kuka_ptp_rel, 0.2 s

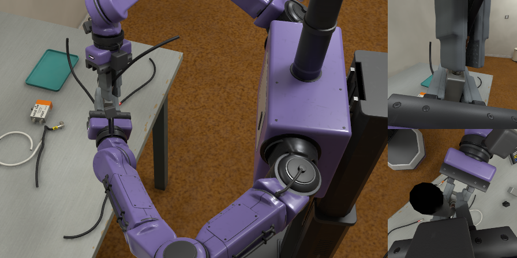R joints 118 20 83 85 -26 -97 -49, 481 32 1154, -2 29 -96, 59 77 22, 16. L joints 102 55 65 117 62 -23 23, 505 3 1110, 31 -95 0, -92 -30 -26, 24. Torso joints 764. Camera 231 833 2049, 4 -63 -78, -99 -11 4

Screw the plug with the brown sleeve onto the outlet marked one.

R: PTP_REL {A1 -1.34, A2 -4.94, A3 1.64, A4 -5.69, A5 3.75, A6 -11.96, A7 -14.89}
L: PTP_REL {A1 -0.03, A2 -0.03, A3 0.04, A4 0.00, A5 0.03, A6 0.06, A7 -0.07}
L: GRIP(0.4)
